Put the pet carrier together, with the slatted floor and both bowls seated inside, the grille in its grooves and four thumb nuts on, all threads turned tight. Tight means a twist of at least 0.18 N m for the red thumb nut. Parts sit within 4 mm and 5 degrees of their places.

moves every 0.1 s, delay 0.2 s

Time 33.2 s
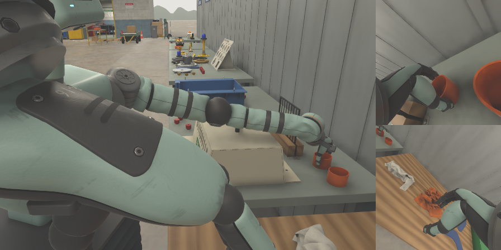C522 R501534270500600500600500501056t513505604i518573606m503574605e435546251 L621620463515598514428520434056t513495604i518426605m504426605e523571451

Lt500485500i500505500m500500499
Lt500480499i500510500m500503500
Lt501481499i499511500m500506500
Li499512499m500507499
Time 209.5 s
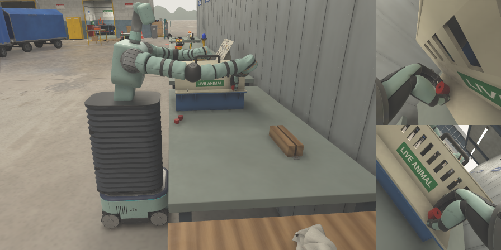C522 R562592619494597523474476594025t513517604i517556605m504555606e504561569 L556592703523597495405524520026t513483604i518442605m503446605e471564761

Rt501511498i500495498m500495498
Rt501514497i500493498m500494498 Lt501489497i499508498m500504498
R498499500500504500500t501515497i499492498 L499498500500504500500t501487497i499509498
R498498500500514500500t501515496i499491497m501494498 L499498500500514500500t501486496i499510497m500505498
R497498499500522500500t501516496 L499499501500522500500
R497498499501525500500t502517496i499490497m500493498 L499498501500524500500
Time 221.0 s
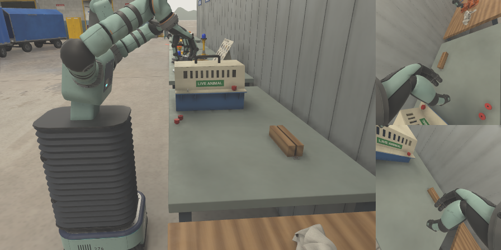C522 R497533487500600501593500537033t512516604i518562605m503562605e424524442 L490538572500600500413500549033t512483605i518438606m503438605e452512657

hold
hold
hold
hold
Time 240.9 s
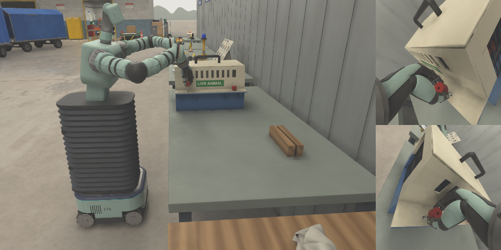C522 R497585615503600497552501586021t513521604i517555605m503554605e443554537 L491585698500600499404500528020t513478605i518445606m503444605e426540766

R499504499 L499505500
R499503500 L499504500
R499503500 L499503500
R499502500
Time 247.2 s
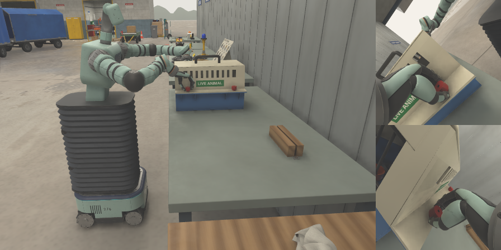C522 R497592614523597506595477521022t512523604i517558605m503557605e440564535 L491592699500597476498524597021t515477604i517444606m503445605e427555766

L499498501500501500500
Rt503515496m500495498
hold
L499499500
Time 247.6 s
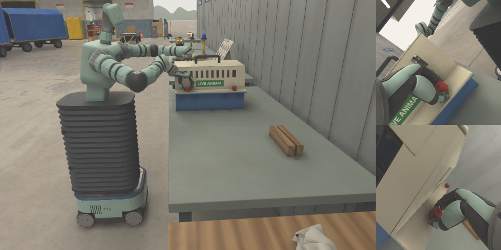C522 R497592614523597504596477515022t512522604i517557605m503556605e443564538 L491592699499597476505524597021t514478604i517444606m503445605e430556764

hold
hold
Lt498486496i500514496
hold
hold
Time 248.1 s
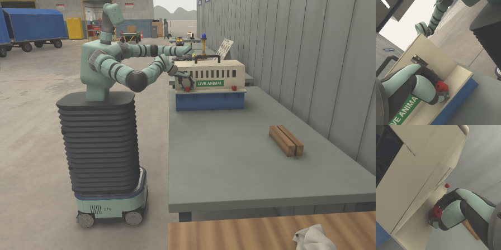C522 R497592614523597504596477516022t512522604i517557605m503556605e443564538 L491592699499597476505524597021t514478604i517444606m503445605e430556763

hold
hold
hold
Rt502508498i500496499m500497499 L499499501500499500500t499492498i499507498m500503499
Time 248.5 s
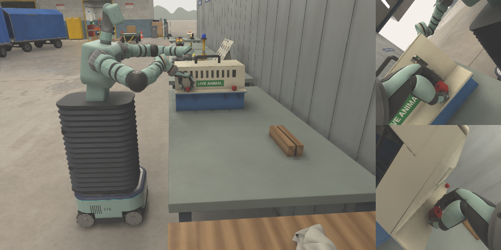C522 R497592614523597503596477516022t512522604i517557605m503556605e443564538 L491592699499597476505524597021t513478604i519444606m503445605e430556763

R499498501500499499500t500501500i500499500m500499500 L499498501500498500500t500499500i500501500m500501500
R499498500500494499500t500499500i500501500m500501500 L499498501500494500500t500501500i500499500m500499500
R499498500500486500500t500499500i500502500m500502500 L499499501499487500500t500501500i500499500m500499500
R498499499500472501500t500498500i500502500m500503500 L498499501499472500500t500502500i500499500m500498500
R498500498500460501500i500502500 L498499500500459500500t500503500i500498500m500498500
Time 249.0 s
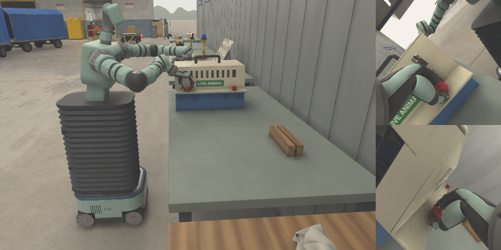C522 R497592614523597504595476520024t512520604i517558605m503556605e442564537 L491592699500597477501523597023t513479604i519443606m503444606e429556764

R499498498500459500500i500501500 L497497499500458499500t500503500i499496499m500495499
R501497498501463499500i500499500 L497497499500463499500m500496499e485468509
R501498498501466500500i500499500m500502500 L497498499499467500500i499498499m501498500
R501498498501467500500i500501500 L497499498499468500500i499500500
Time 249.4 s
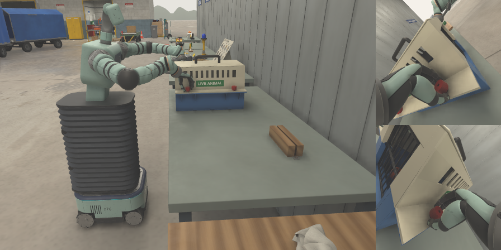C522 R496592614517598514573478564028t512519604i517560605m503559605e435559529 L491592699512597480451523584029t513482604i519439606m503441606e419549772

R501498499501466500500i500501500m501501500 L498499497499467500500i500501500e504513499
R500498500500464500500 L500498498499464500500
R500498500500458500500t501499500 L501498499499458500500i500501500
R500498500501459500500 L500497499500459499500
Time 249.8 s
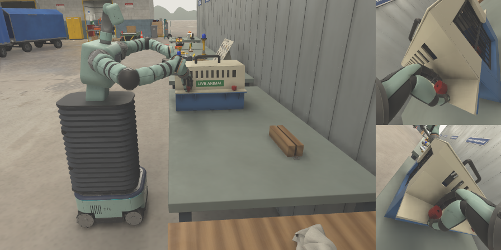C522 R497592614507597522532477592029t512519604i517560605m503561605e437561531 L490593698520597488417523550032t512482604i518438605m504438606e417545773

R499498500501476500500 L500496499500476498500
Ri500501500 L499497499500492499500
R497498501
hold
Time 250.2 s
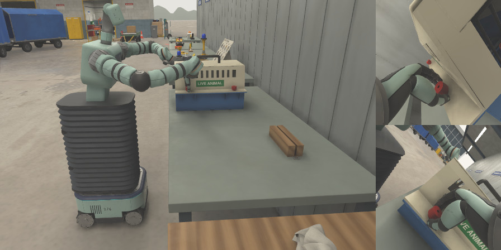C522 R498592614495597524482476595030t513518604i517560605m504561605e446565542 L491592698524597499403524503031t512483604i518439605m504439606e426550767

hold
hold
R500500499 L500500500
hold
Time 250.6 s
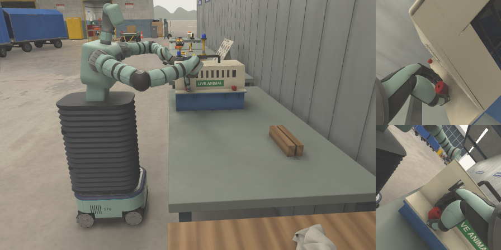C522 R497592614495597523482476595030t513518604i517561605m504561605e446565542 L491592698524597499403524501031t512483604i518439605m504439606e426550767

hold
R498498501m500498499 Lt500499500i500502500m500502500
R498497501t500504500i500496500m500494499 L499497501t500495500i500505500m500506500
R498497501m500495500 Li500505500
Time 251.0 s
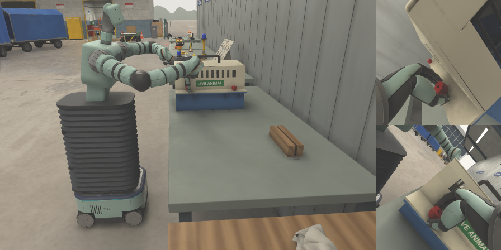C522 R497592614495597523482476595030t513518604i517561605m504561605e446565542 L491592698524597499403524501031t512483604i518439605m504439606e426550767

R498498501500501500500t500504500i500496500m500496500 L498498500500501500500t500495500i500506500m500506500
R499498501500502500500t500499500i500496500m500501500 L498498500500502500500t500501500i500501500m500506500
R498498501500505500500i500496500 L499499500500506500500t500497499i500503499m500502499
R497499501500523500500t500503500i501500500m500499500 L498500501501523500500t501491498i500507498m500503498
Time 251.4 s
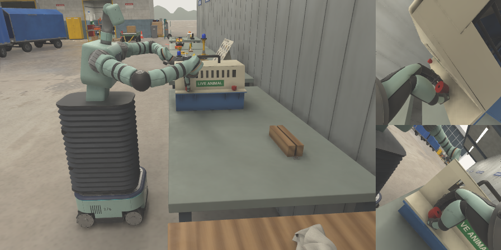C522 R497592614495597523483476596025t513519604i517558605m504556605e446565542 L491592698524597499403524502024t513480605i518443606m504444606e426550767

R497499500499540500500t501510498i500498499m500496499 L498500501501541501500t501485496i499509497m500503497
R497498500500542499500t501516496i500494498m500495498 L498498502500544500500t501485496i499510497m500505498
R498498501501537499500t502515496i499492498m500494498 L499498502499539499500m500506498
R498498501501535499500i499492498 L501498502500536499500t501488497i500512497m500507498e500499500
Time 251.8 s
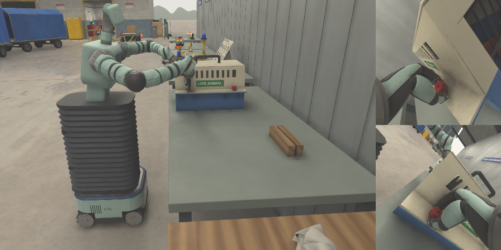C522 R497592614503597522515478596023t512520604i518556605m504557605e440563534 L491592698521598493409522535022t513478604i518444605m503444605e419547772

R497498502500536499500m500494498 L502498502500536499500e506517497
R498498502500537500500m500493498 L501498502500538500500
R498498502500541500500t502512497 L501498502499543501500
R499498502500546499500 L501498501499548500500
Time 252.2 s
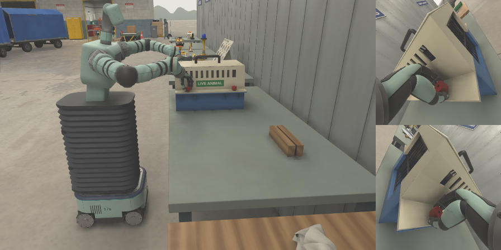C522 R497592614514597518558477578021t512522604i518556605m503557605e434556529 L491592699515598484437522574021t514477604i518443605m503445605e418547773

R500497502500538498500 L500498500499539499500
R499496501500519499500 L499498500500519500500t498487497
L498498500500505500500
hold
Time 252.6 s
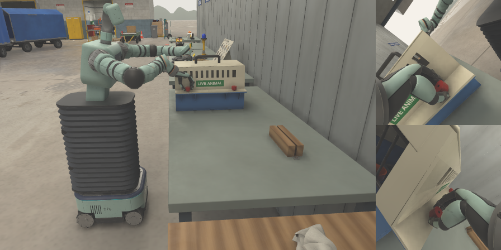C522 R497592615523597506594476524021t512522604i518556605m503556605e441560535 L491592699500597476500524597021t514478604i519443606m503445605e429557764

hold
Rt501506499i500496499m501496499 Lt499493498i499505498m501503499
R499497500499499499500t500499500i500499500m500499500 L499498501501498500500t501500500i500499500m500501500
R499497499499494499500i500501500m500501500 L498498501500494500500t501501500m500499500
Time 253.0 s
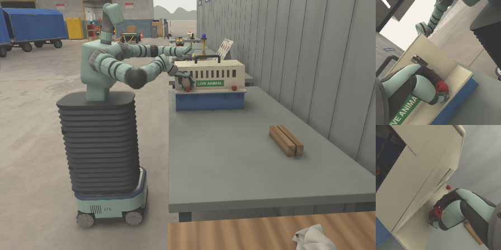C522 R497592615523597505595476520021t512522604i518556605m503557606e442560536 L491592699499597476505524597021t513478604i519444606m503445605e430557764

R498498499500487500500t500499500i500502500m500502500 L498498500500487500500t500502500i500499500m500499500
R498499499500473501500t500499500i500502500m500502500 L498498500500472500500t500502500i500498500m500498499
R499499498499460501500t500498500i500502500m500503500 L498498500500459500500t500503500i500498500m500498500
R499498497500458500500i500502500 L497498500500458499500i500497500m500497500e477474517
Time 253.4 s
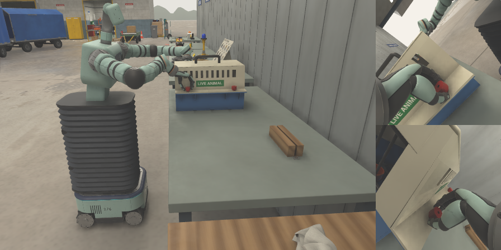C522 R497592615523597507592476529025t512520604i518558605m503558606e440560534 L491592699502597477494523597025t514480605i519442606m503443606e428556766

R501498497501462500500e495494495 L497498499499462499500
R502499498501465500500i500501500m500501499 L497499498499464500500m500498500
R502498499501465500500t501499500i500501500 L497499497499465500500e499498500
R501498499500465500500 L499498498499465499500t499500500i499501500
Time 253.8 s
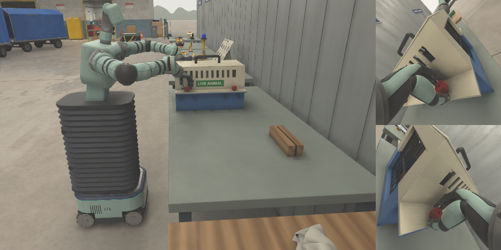C522 R496592614515597517560477576029t512519604i518560605m503561606e434555528 L491592699514597483440523577030t514482605i519438606m503440606e417546773

R500498500500461500500m501500500 L500498499500460499500
R500498501500456500500 L500498499500454500500
R500498501501466500500 L501497499499464499500
R499498500501485500500 L500497499500484498500
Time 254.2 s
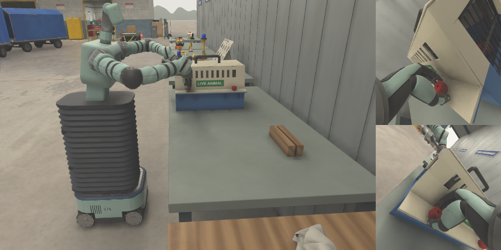C522 R497592614504597522519477595030t513518604i518561605m503562605e440561535 L491593698521597491411522540031t513482605i518438606m503439606e419548772

hold
R497497501499500499500
Lm501500500
Ri500499500 Lt500499500i500502500m501501500
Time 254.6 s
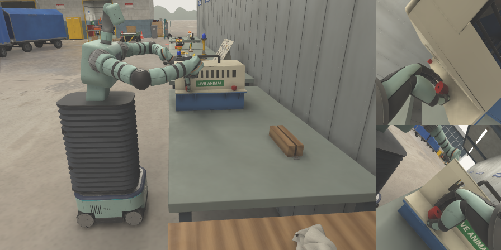C522 R497592614495597524481476595030t513518604i518561605m504562605e446563541 L491592698524597500403524501031t513483605i518439606m503439606e426551767

R500500500t500504500i500495500m500495500 Lt500495500i500507500m500506500
R499500500 L500499500t500495500
R498500500t500499500i500495500m500495500 Lt500495500i500507500m500506500
R498499500i500495500m500495500 L499498501500501500500t500500499i500502500
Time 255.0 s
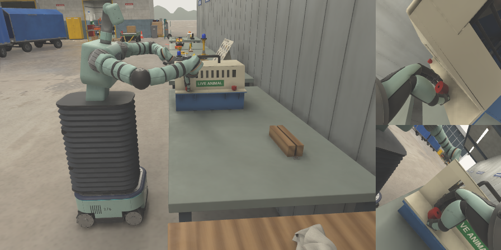C522 R497592614496597523481476595029t513518604i518559605m504560605e446562541 L491592698524597500403524502027t513481605i518441606m504441606e426551767

R498499500500501500500i500499500m500495500 L499499501t500494498i500506498m500502498
R499499500500503500500t500504499i500497499m500499499 L499499500500502500500t501487497i499509497m500504498
R499499500500516500500t501511498i500494498m500498498 L499499501500516501500t501483496i499512496m500505498
R498499499499536500500t501516497i499491497m500496498 L498500502500536501500
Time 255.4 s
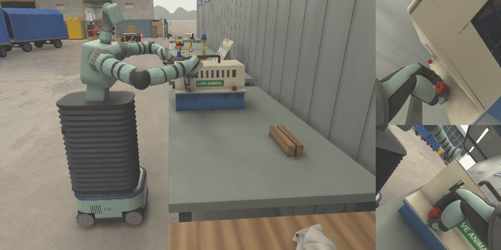C522 R497592614496597523482476595025t512517604i518555606m504555606e446563541 L491592698524597500403524503023t513480604i518444606m503445606e426551767

R497499500499544500500t501513498 L498499502500544500500
R497498501500541499500t501512497i499490497 L499499502500542499500t500486496
R497499501501538499500t502512497m500495498 L500499502499538499500i499513496m501506498e497495502
R497499501501538500500 L502499503500537500500e505513498
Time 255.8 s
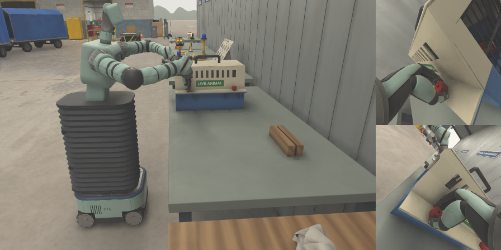C522 R497592614506598521525478594021t512521604i518555605m503556605e438559532 L491592698520598490413522544021t513477604i518444606m503444606e418547772

R497499502501539500500e502505502 L502499503500539500500
R498499502500543500500 L501499502499543500500
R498499502500548500500e523520521 L501499501499547500500
R499498502501543498500t504510498i499488497m501492498 L501499501499543500500
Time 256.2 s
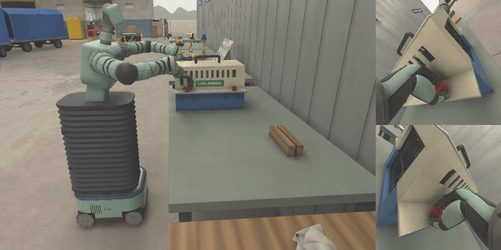C522 R496592614517597514573478565021t511522604i518555605m503557605e435555529 L491592699511598481452522585021t514477604i518443606m503445605e419550772

R499497501500524498500 L500498500499524499500
L499498500
L499498500500501500500
Lt497487497
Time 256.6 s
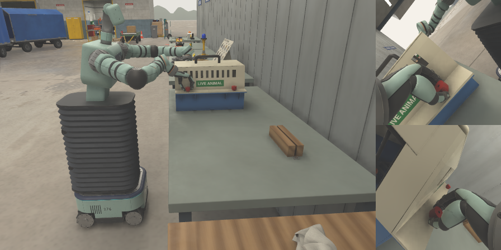C522 R497592615523597504596477516021t512522604i518555606m503556605e443561537 L491592699499597476504524597021t515478604i518443606m503445605e430557763

hold
R499498500
hold
hold
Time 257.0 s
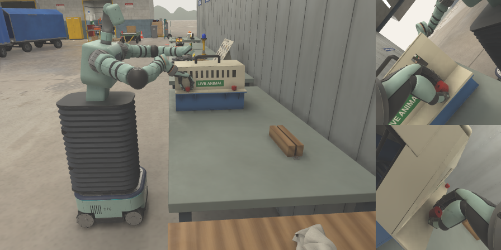C522 R497592615523597503596477516021t512522604i518555606m503556606e443561537 L491592699498597476505524597021t514478604i518444606m503445605e430557763

hold
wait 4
Rt502509498i499491497m500495498 L499499501t498489497i500510497m500504498
R498498500500498500500t501504499i500497499m500498499 L499499501500498500500t499496499i500504499m500502499
R498498500500494499500t500499500i500501500m500501500 L499499501500494500500t500501500i500499500m500499500
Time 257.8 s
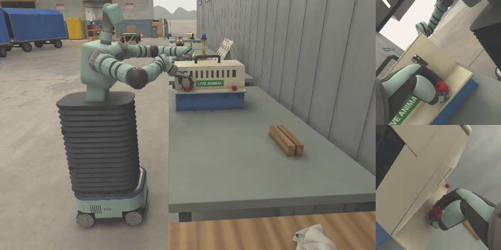C522 R497592615523597503596477516021t512521604i518555606m503556606e443561538 L491592699498597476504524597021t513478604i518444606m503445605e431557763

R498498500500487500500i500501500m500501500 L499498500500487500500t500502500
R498499499500472501500t500498500i500501500m500502500 L498499500500472500500t500502500i499499500m500499500
R498499498500459501500t500497500i500502500m500502500 L498499500501459500500t500502500i499498500m500498500
R498498498500457500500t500496500i500503500m500503500 L497498500500457499500t501504500i500497500m500496500
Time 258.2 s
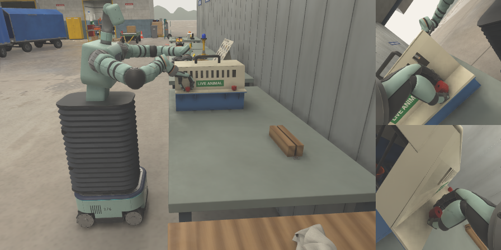C522 R497592615522597507592477531024t513520604i518557606m503558606e441560535 L491592699502597477488523597025t513480604i518442606m503443606e428557765

R500497498501460499500t500498500i500503500 L497497499500460499500t500502500i500497499
R502498498501463500500i500502500m501502499 L497498498499463500500
R503498498501464500500i500502499 L497499497499465500500m500499500
R502498499501463500500 L498498498500464499500e506512497
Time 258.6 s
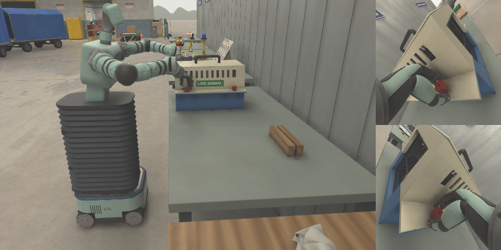C522 R496592614514597518557478579031t512517604i518560606m503561606e434555528 L491592699515598484433522571031t513482604i518438605m503440606e417548773

R500498500501459500500m500499500 L500498498500460499500i500501500
R499498500500455500500 L501498498499455499500
R499498500500467500500i500499500 L501496499500466499500
R499498501500486500500 L500496500501485499500
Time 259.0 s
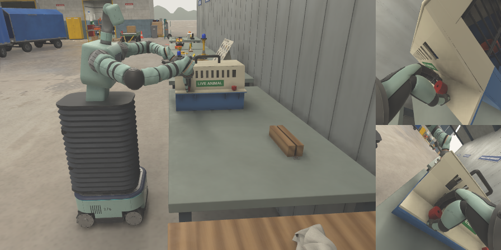C522 R497592614500597523502477597032t512517604i518562605m504562605e440561534 L491593698521598495405522523031t513483604i518438605m503439606e420550772

L498498500
hold
hold
R499499500500500500500
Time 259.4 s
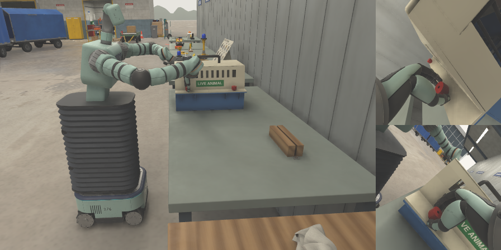C522 R497592614495597523482476595031t512517604i518561605m504561605e446563541 L491592698523597500403523501031t513483604i518439605m503439606e427552767

Rt500503500i500497500m500496500 Lt500496500i500503500m500505499
R500499500t500504500i500496500m500495500 Lt500495500i500504500m500506499
Rt500504500i500496500m500495500 L499498500i500504500
Rt500499500i500496500m500495500 L499498500500501500500t500501500i500504500m500505500
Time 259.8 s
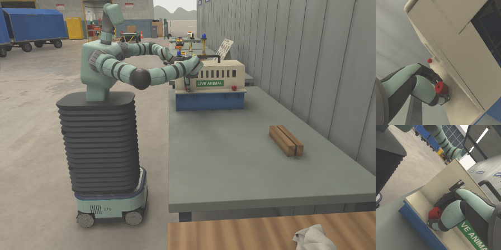C522 R497592614495597523482476595028t513518604i518559605m504559605e446563541 L491592698523597500403523501028t513481604i518440605m503441605e427552767

R499499500500501500500i500496500m500499500 Li500504500m500499500
R499499500500502500500t500501500i499500500 L499498500500502500500t500499500i500501500m501500500
R498499500500509500500t501508499i499497499m500498499 L499499500500509500500t500492498i500502499m500501499
R498499500500528500500t501512498i499494498m500496498 L498500501500527500500t500489498i500505499m500503499
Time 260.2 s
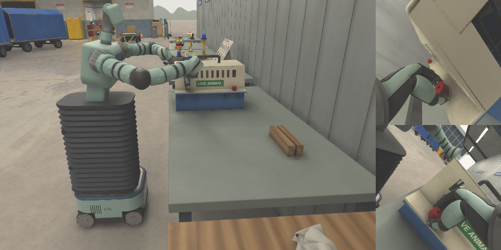C522 R497592614495597523483476596025t513518604i518556605m504556606e446563541 L491592698523597500403523503025t513482605i518444605m503444605e426552767

R497499500499542499500t501509499i500495499 L498499502500542500500t500492498i500504499
R497498500500543499500t501509498i500494498 L499498503499543499500t500492499i500505499m500503499
R498498501501539499500t502510498i500493498m500495499 L500498503499539499500t500492498i500507498m500505498
R497499501501538500500t502511497i499491498m500494498 L502498502500537499500t499490498i499508498m501506498e502501499
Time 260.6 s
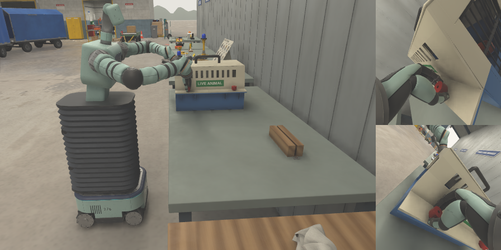C522 R497592614506598521526478594022t512521604i518556605m504556605e439560533 L491593698520598490413522545022t514478604i518443605m503443605e419550772

R497499502501538500500t502513497i499491498 L503498502500538499500t499489497i499509497
R498499502500540500500i499490497m500493497e507513506 L502498502499541500500t498487496i499510497
R499499502500546500500t503511497 L502499502499545500500
R499498502500548499500 L501498501498547500500m500506498
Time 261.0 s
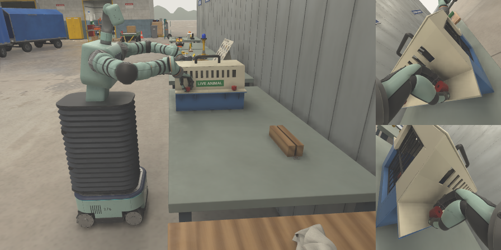C522 R496592614517597515574477564021t511522604i518557605m503557606e435553528 L491592699511598481453522585022t515478604i518444605m504444605e418550772

R499497502500532498500 L501498500498532500500t497488497
R499497501500512498500 L500498500499512499500
hold
Rt501508499i500494499m501496499
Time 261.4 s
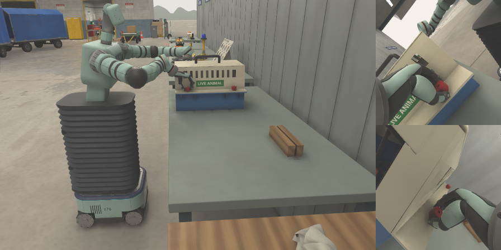C522 R497592615523597505596476516021t512521604i517556605m503555605e443560536 L492592699499597475503525597021t516478604i518443605m504444605e430558764

R498498500t501509498i500492498m501495498
Lt496487497
hold
R499498500
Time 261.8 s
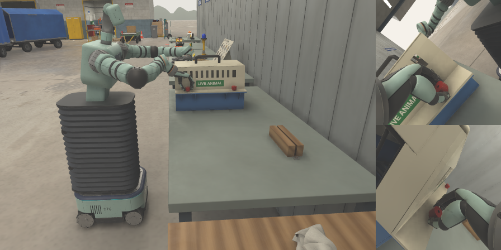C522 R497592615524597504596476515022t512522604i518557605m503556605e443560537 L491592699500597475504525597022t515478604i518444605m504444605e430558764

Rt501508498i499493498m500495498 Lt497488497i500508498m500505498
Rt500504499i500497499m500498499 Lt499495499i500504499m500502499
R499497500500499500500t499500500i500501500m500501500 L500498500500499500500t501500500i500499500m501500500
R499497500500495500500t500499500i500501500 L499498499500495500500t500501500m500499500
